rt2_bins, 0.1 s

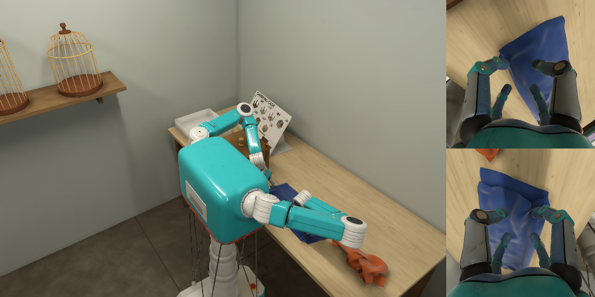R 340 -244 87, 30 1 -95, -71 66 -22, 51, tips 0 -33 123, 32 0 123, 0 32 124, -32 0 123. L 339 87 100, 33 0 -94, 89 33 32, 50, tips 0 32 123, 32 0 123, 0 -32 123, -31 0 123. Base. Camera -559 -982 1353, 41 70 -59, 85 -52 -2

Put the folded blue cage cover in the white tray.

0 135 130 133 126 131 141 146 128 128 128 128 128 128 128 128 128 128 128 128 128 122 132 126 130 128 146 128 128 128 128 128 128 128 128 128 128 128 128 128 128 128
